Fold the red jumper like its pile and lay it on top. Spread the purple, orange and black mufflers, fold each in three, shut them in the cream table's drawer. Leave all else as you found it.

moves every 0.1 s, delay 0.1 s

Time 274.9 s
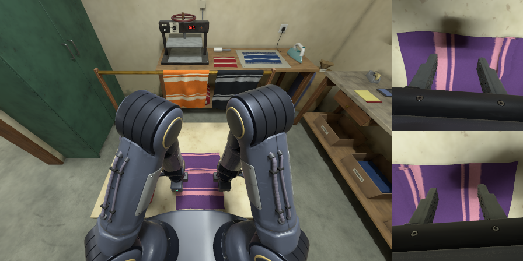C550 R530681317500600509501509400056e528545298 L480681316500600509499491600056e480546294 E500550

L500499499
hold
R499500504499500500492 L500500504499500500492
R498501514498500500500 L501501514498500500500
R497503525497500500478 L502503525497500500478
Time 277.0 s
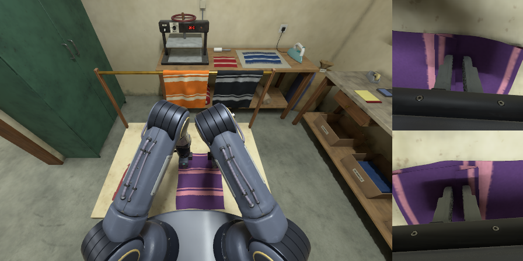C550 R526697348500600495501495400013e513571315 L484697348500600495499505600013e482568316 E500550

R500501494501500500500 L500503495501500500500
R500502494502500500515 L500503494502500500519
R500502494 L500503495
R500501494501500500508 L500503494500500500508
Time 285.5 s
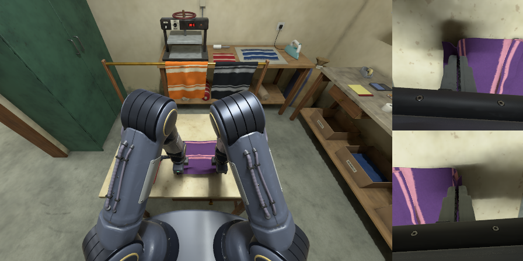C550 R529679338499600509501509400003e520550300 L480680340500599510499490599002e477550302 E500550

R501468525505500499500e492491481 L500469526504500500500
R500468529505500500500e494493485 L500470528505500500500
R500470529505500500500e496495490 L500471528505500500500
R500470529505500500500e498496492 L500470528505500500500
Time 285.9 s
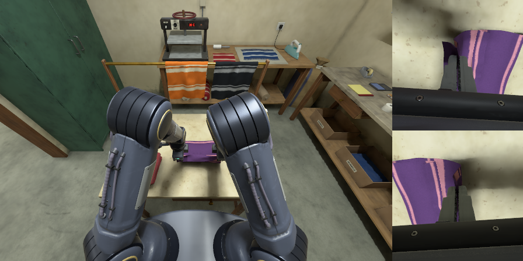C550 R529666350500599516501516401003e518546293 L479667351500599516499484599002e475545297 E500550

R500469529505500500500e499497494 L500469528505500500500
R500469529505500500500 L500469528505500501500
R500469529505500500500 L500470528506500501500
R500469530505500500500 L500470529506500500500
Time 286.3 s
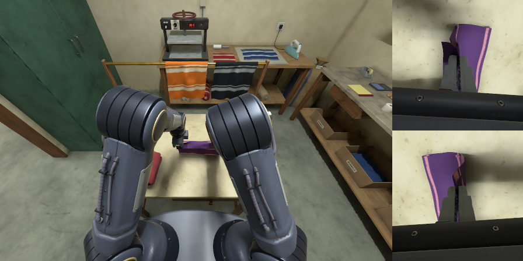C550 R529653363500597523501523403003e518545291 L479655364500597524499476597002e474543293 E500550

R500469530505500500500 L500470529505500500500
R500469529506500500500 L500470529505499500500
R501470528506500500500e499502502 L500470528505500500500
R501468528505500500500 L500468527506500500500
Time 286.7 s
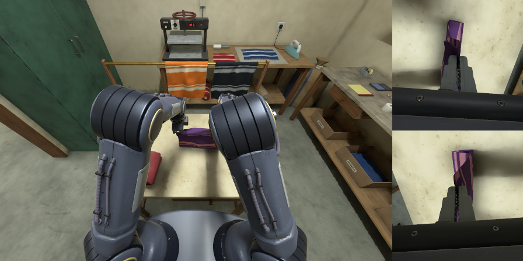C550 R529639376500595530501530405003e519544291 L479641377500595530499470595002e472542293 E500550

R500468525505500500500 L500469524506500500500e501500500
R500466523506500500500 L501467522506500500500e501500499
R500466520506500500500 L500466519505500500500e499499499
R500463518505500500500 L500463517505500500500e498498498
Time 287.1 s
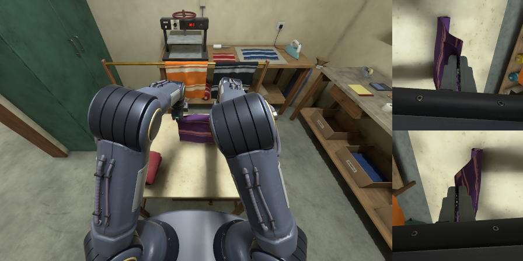C550 R529625386500593538501538407003e520544291 L479628386500593538499462593002e472542292 E500550

R500462516505500500500 L500463515505500500500
R500461514505500500500 L500462514505500500500
R500460512505500500500 L500460512505500500500
R500459510505500500500e502498498 L500460509505500500500
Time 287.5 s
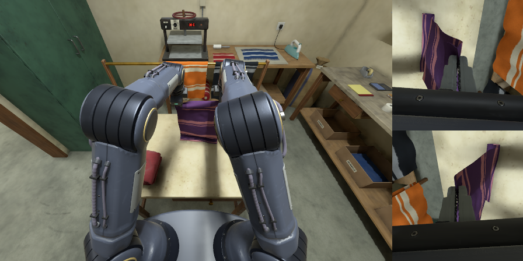C550 R529609393500590544501544410003e522543290 L479611393499590544499456590002e470541291 E500550

R500459508505500500500 L501460507505500500500
R500459505504500500500 L500460505504500500500
R500461504503500500500 L500462504503500500500
R500468502502500500500 L500468503
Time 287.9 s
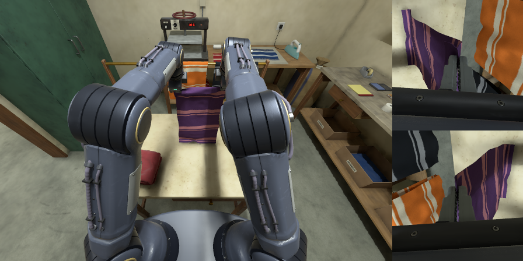C550 R529592396499587549501549413003e524541289 L479595396500587549499451587002e468539289 E500550

R500478501502500500500 L500478501501500500500e502502501
R500488500 L500489499
hold
hold
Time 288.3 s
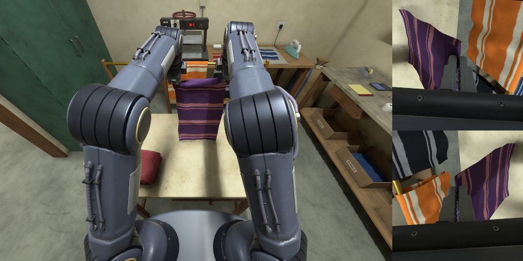C550 R529585397499586550501550414003e525541289 L479589396500587550499450587002e469539289 E500550

hold
hold
hold
hold
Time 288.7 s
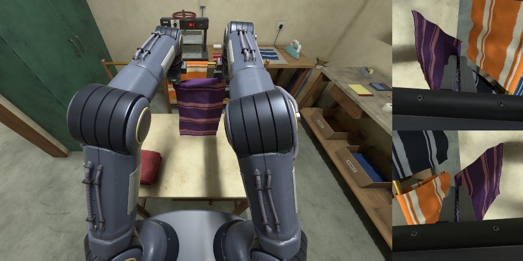C550 R529586397499586550501550414003e525541289 L479589396500587550499450587002e469539289 E500550

hold
hold
hold
hold
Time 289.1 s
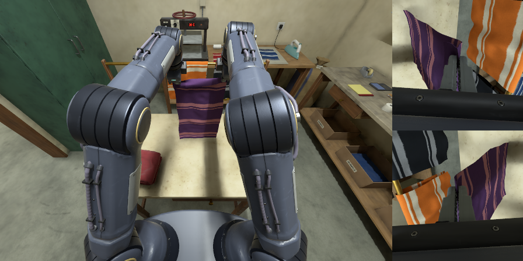C550 R529586397499586550501550414003e525541289 L479589396500587550499450587002e469539289 E500550

hold
hold
hold
hold
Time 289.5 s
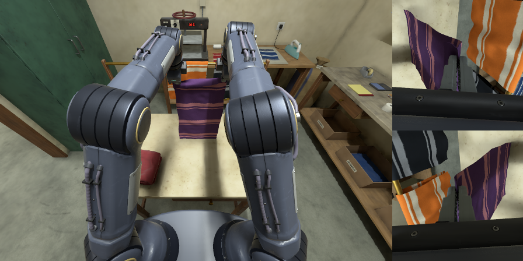C550 R529586397499586550501550414003e525541289 L479589396500587550499450587002e469539289 E500550

hold
hold
hold
hold
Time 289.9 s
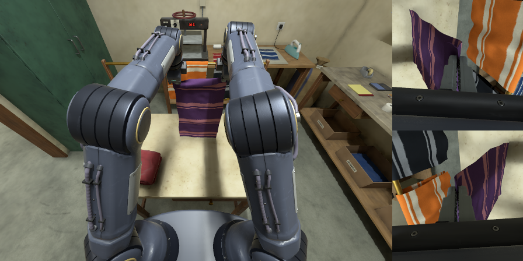C550 R529586397499586550501550414003e525541289 L479589396500587550499450587002e469539289 E500550

hold
hold
hold
hold
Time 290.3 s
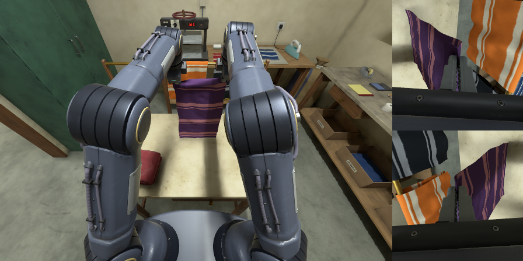C550 R529586397499586550501550414003e525541289 L479589396500587550499450587002e469539289 E500550

hold
hold
hold
hold
hold
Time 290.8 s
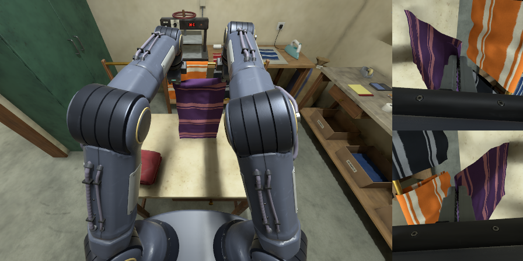C550 R529586397499586550501550414003e525541289 L479589396500587550499450587002e469539289 E500550

hold
hold
hold
R500505496 L500505498
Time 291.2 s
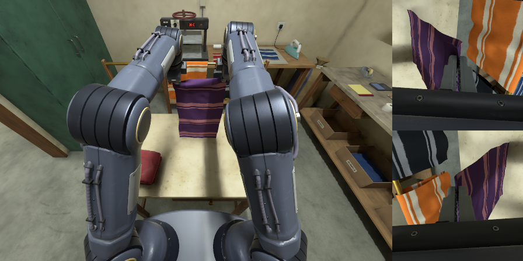C550 R529586397499586550501550414003e525541289 L479589396500587550499450587002e469539289 E500550

R501511493 L500512495
R500513488e495498492 L500515489
R500513482499500500500e495496488 L499514484500500500500
R499512477498500500500 L499512478499500500500
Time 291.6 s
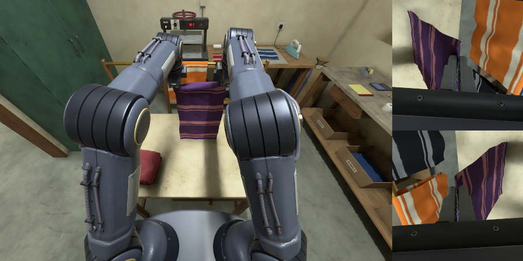C550 R529590393499587550501550413003e523539284 L479594393500587550500450587002e468537285 E500550

R500511476498500500500 L500512475498500500500
R501512476498500500500 L500513476498500500500
R501514477498500499500 L500515477498500500500
R500516478498500499500 L500515478498500500500
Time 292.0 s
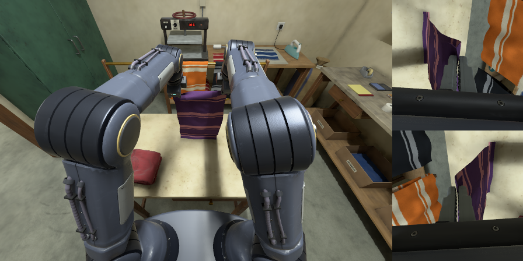C550 R529596384499588547501547412003e524536277 L479600384500588548500452588002e466534279 E500550

R500516479497500500500 L500515478497500500500
R500516480497500500500e498498490 L499516479
R500517480497500500500e497498491 L500517479498500500500
R500517480498500500500e498498491 L500517480497499500500
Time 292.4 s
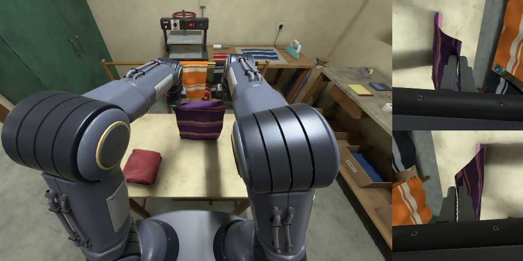C550 R529603376500590544501544410003e524535272 L479607376500589545499455589002e465533275 E500550

R500518480498500500500 L500518480497500500500
R500518481497500500500 L500519480497500500500
R500518481497500500500 L500518481497500500500e503499494
R500518481497500500500 L500519480
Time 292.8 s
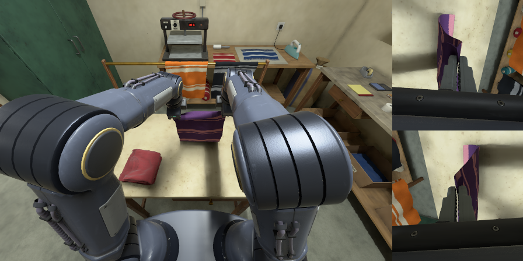C550 R529611368500591541501541409003e524534269 L479615367500591541499459591002e465532272 E500550

R501517481 L500518481498500500500
R500518480498500500500 L500518480497500500500
R500517481497500500500 L500517481497500500500
R500514484 L500514484498500500500
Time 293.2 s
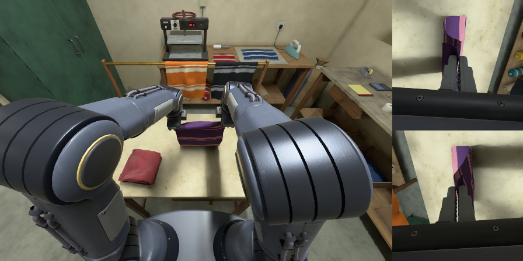C550 R529619360500593538501538407003e525534266 L479623360500593537499463593002e465532270 E500550

R500509489499500500500 L500509489
R500504494 L500504494499500500500
hold
hold
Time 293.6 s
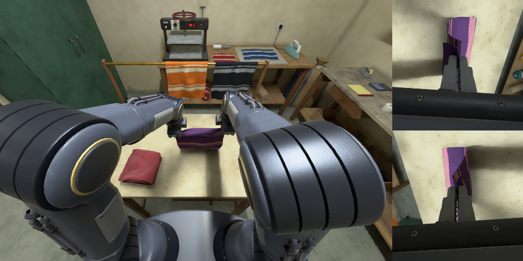C550 R529623357500593536501536407003e525533265 L479627356500593536499464593002e465531270 E500550

hold
hold
hold
hold
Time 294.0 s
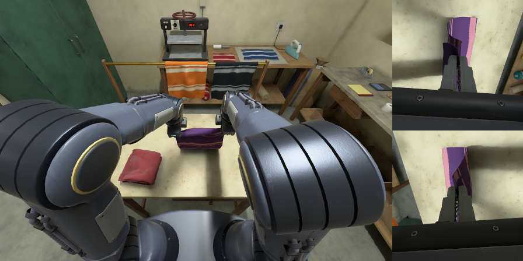C550 R529623357500593536501536407003e525533265 L479627356500593536499464593002e465531270 E500550

hold
R500497506 L500497506501500500500
R500494515501500500500e494504511 L500494515502500500500
R500491524502500500500 L500491524503500500500
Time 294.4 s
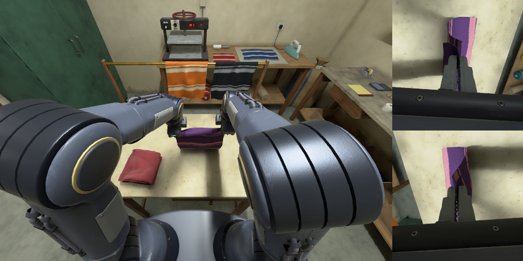C550 R529622359500593536501536407003e524534268 L479626358500593536499464593002e466532272 E500550

R500489529503500500500 L500489528503500500500
R501487530504500500500 L500487529503500500500
R501486529504500500500 L500486530503500500500
R500484529504500500500 L500485530504500500500
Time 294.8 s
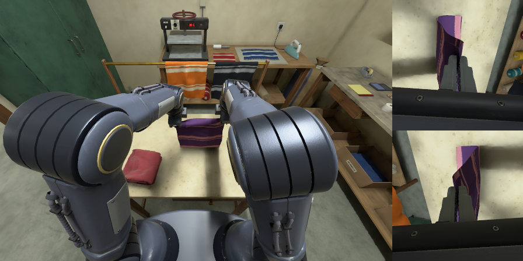C550 R529618371500592540501540408003e523536275 L479621370500592540499460592002e467534278 E500550

R500484529504500500500e496507519 L500485529504500500500e508507515
R500484528503500500500e496508519 L500483528504500500500
R500483527503500500500e498508519 L500482527503500501500
R500481527503500500500e500508518 L500481527503500500500
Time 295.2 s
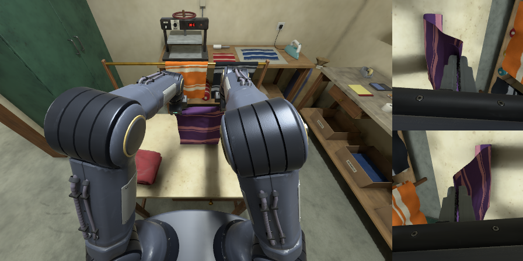C550 R529611384500590544501544410003e522539283 L479615383500589545499455589002e470537284 E500550

R500480527503500500500e501508519 L500480527503500500500
R500479526503500500500e502508519 L500480526503500500500
R501478526504500500500e502509519 L500479526503500500500
R500478525504500500500 L500478525503500500500
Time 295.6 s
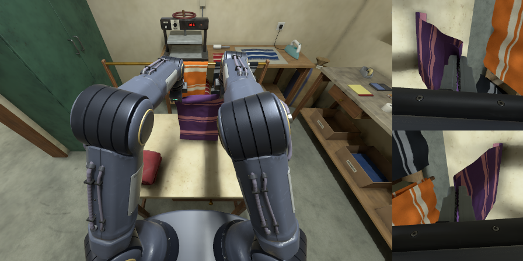C550 R529603396500588548501548412003e522543290 L479607395499588548499452588002e470541291 E500550

R500478525503500500500 L500477525504500500500
R500478524504500500500 L500478524504500500500
R500478523504500500500 L500478523504500500500
R500481518503500500500 L500481518504500500500
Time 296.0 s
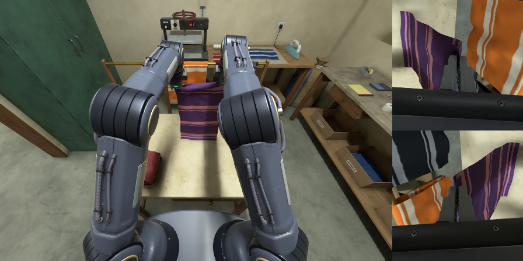C550 R529593407500585552501552415003e524547298 L479598406499586552499448586002e470545298 E500550

R500486512503500500500 L500487512
R500492505 L500493505
L500497500501500500500
L500499499
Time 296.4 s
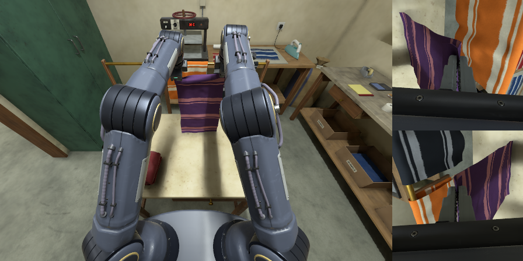C550 R529589412500584555501555416003e525549301 L479593411499584554499446584002e470547301 E500550

L500499499
hold
hold
hold
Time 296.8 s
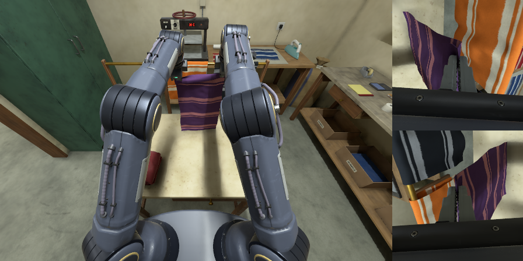C550 R529589412500584555501555416003e525549301 L479593411499584555499445584002e470547301 E500550

hold
hold
hold
hold
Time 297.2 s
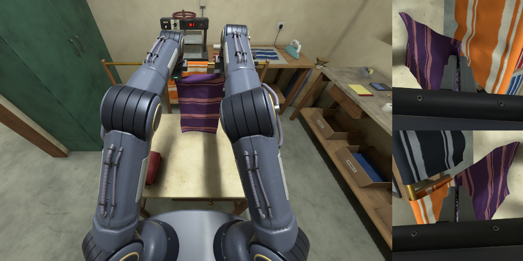C550 R529589412500584555501555416003e525549301 L479593411499584555499445584002e470547301 E500550

hold
hold
hold
hold
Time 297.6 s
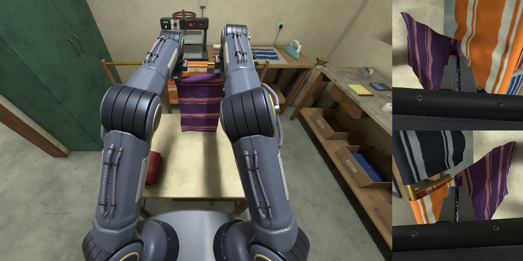C550 R529589412500584555501555416003e525549301 L479593411499584555499445584002e470547301 E500550

hold
hold
hold
hold
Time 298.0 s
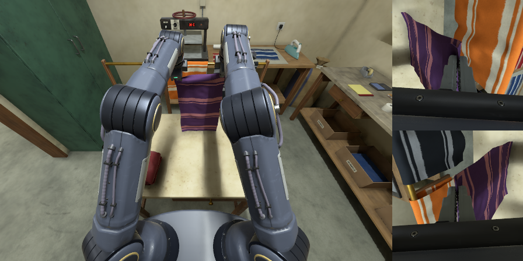C550 R529589412500584555501555416003e525549301 L479593411499584555499445584002e470547301 E500550

hold
hold
hold
hold
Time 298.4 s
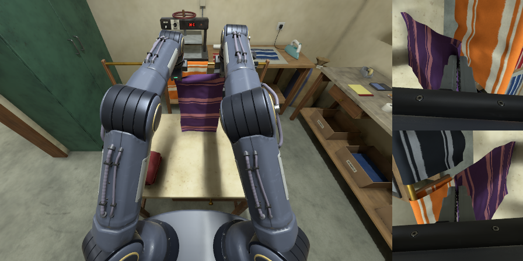C550 R529589412500584555501555416003e525549301 L479593411499584555499445584002e470547301 E500550

hold
hold
hold
hold
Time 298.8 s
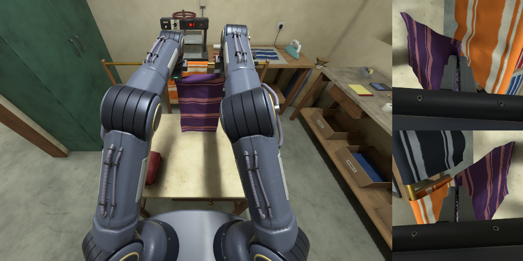C550 R529589412500584555501555416003e525549301 L479593411499584555499445584002e470547301 E500550

hold
hold
R500501476499500500500 L500501476499500500500
R500504454498500500500e493476460 L500504454498500500500
R500505440497500501500e494475452 L500504441497500500500
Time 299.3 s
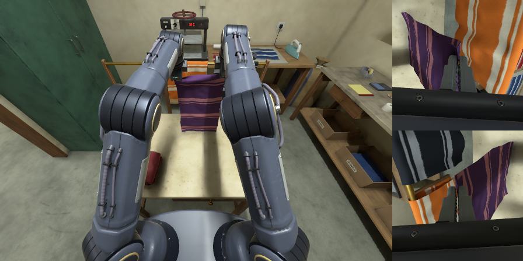C550 R529590405500584554501554416003e524543291 L479594404499585553499447585002e469541291 E500550

R500508444496500500500 L499507444496500500500
R500513450495500500500 L499512450495500500500
R500515453494500500500 L500515453495500500500e493487469
R500518456494500500500 L500518456495500500500
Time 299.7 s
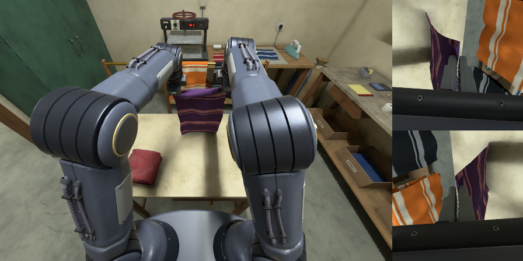C550 R529594383499587549501549413003e525535274 L479598383500587549499451587002e465533276 E500550

R500521460495500500500e500494475 L500521460495500500500
R500526465495500499500 L499526465495500501500
R500529468495501499500 L500530468495500501500
R501531471495501500500 L500531471495500500500
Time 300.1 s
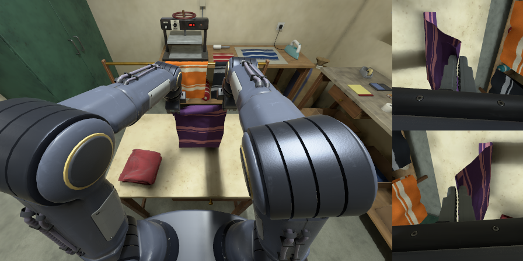C550 R529604367500590543501543410003e526533265 L479608367500590543500457590002e463531269 E500550

R500531473495500500500 L500531472495500500500
R499529477496500500500 L500528476496500500500
R500526480497500500500 L500526480496500500500
R500519485497500500500e497501500 L500520486497500500500
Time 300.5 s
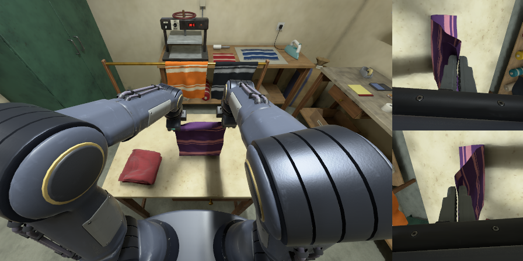C550 R529617357500593537501537407003e526533263 L479621356500593537499463593002e462530267 E500550

R500514489e496501501 L500515490498500500500
R500508494499500500500e498501502 L500507494
hold
hold
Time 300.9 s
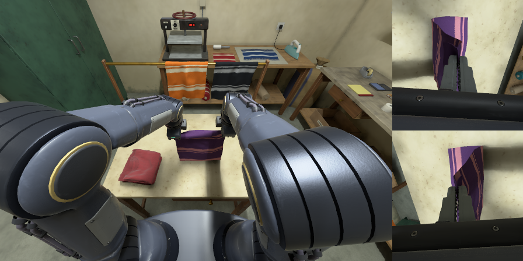C550 R530623353500594535501535406003e525533263 L480627353500594535499465594002e463531268 E500550

hold
hold
hold
hold
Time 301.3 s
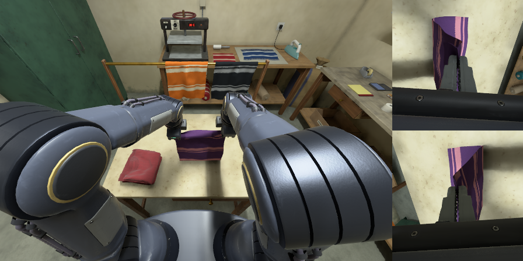C550 R530623353500594535501535406003e525533263 L480627353500594535499465594002e463531268 E500550

hold
hold
hold
hold
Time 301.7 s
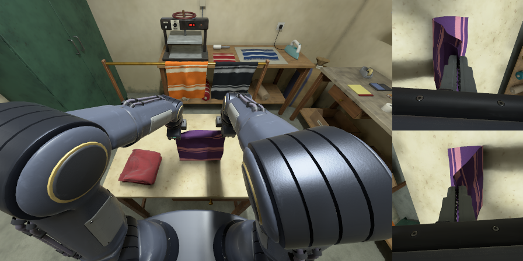C550 R529623353500594535501535406003e525533263 L480627353500594535499465594002e463531268 E500550

hold
hold
hold
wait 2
R500503495499500500500 L500504495499500500500
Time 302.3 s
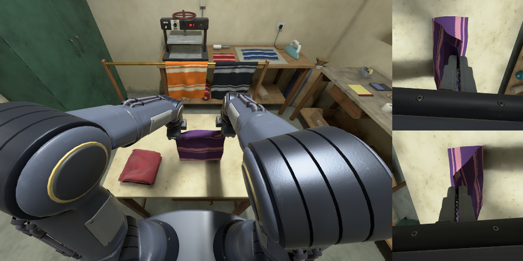C550 R529623353500594535501535406003e525533263 L480627353500594535499465594002e463531268 E500550

R500508492 L500509492
R500515492498500500500 L500515492498500500500e508502504
R500519495497500500500 L500518495497500500500
R501519502 L500519502
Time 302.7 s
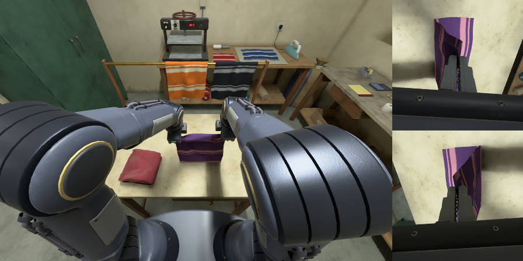C550 R529627351500595532501532405003e525533264 L480632351500595532499468595002e464531269 E500550

R500517508498500500500 L500517509498500500500
R500514513 L500515513498500500500
R500514516498500500500 L500514516498500500500
R500513516 L500513516
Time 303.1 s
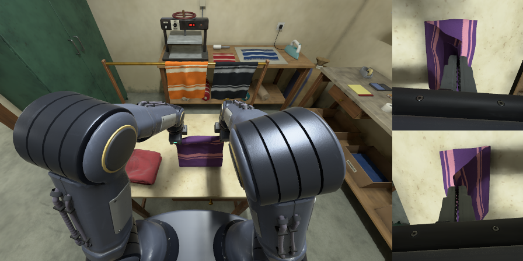C550 R529636356500596529501529404003e523536274 L480640356500596529499471596002e468535279 E500550

R500513516498500500500e494510524 L500513516499500500500
R500513515e494511523 L500513515498500500500
R500514516498500500500e495512523 L500513516
R500513516e497512523 L500513516498500500500
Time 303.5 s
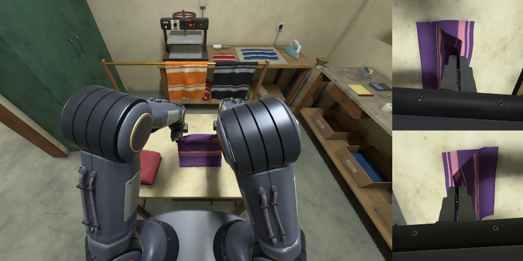C550 R529642363500597526501526403003e521540284 L479646363499596526499474596002e471539288 E500550

R500513515498500501500e497512522 L500513515498500500500
R501513515e498512523 L500514515498500500500
R501513515498500500500 L500514515498500500500
R500513515498500500500 L500513515498500500500
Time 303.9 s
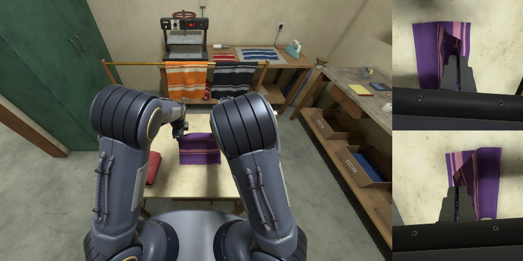C550 R529648370500597523501523403003e519546293 L479652370499597523499477597002e472545297 E500550

R500514515498500500500 L500513515498500499500
R500514515498500500500 L500513515498500500500
R500514515498500500500 L500514515498500500500
R500514515498500500500 L500514515498500500500
